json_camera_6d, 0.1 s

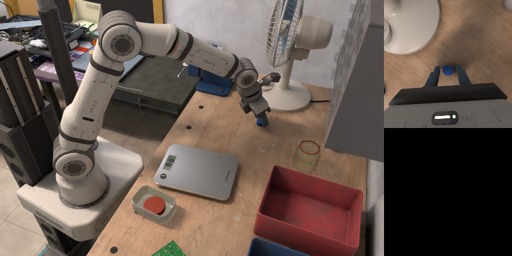R 235 -31 1159, 38 58 72, 37 62 -69, 41. Camera 769, 0 -75 -66
{"arm": {"position": [0.235, -0.031, 1.159], "rotation": [0.848, -0.529, -0.021, 0.369, 0.620, -0.692], "gripper": 0.041}}

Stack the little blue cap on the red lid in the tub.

{"arm": {"position": [0.234, -0.026, 1.164], "rotation": [0.848, -0.530, -0.022, 0.369, 0.619, -0.693], "gripper": 0.041}}
